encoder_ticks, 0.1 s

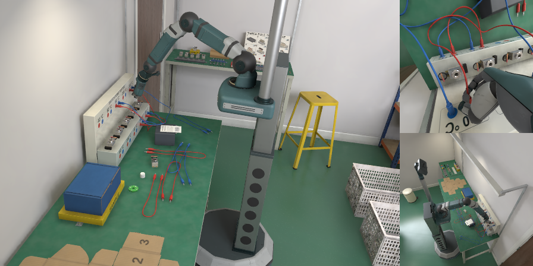R joints 15 59 87 3 -139, 696 -212 986, 66 -59 -45, -6 57 -82, 0, tips 19 39 103, 20 50 106, 6 45 63. Torso joints 830. Base. Camera -52 1718 1824, 15 -87 -47, -97 -21 8
2223,2723,3040,2078,472,0,19,39,103,20,50,106,6,45,63,830,0,0,2048

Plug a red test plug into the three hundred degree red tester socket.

2220,2719,3043,2072,475,0,20,53,96,23,36,97,6,45,63,830,0,0,2048
